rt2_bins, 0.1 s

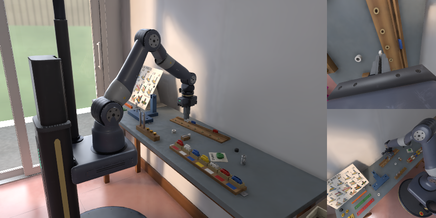R 545 49 72, 0 0 -100, 100 9 0, 5. Base. Camera -295 -988 570, 52 79 -32, 84 -55 2

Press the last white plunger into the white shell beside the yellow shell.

0 119 108 129 127 128 127 255 128 128 128
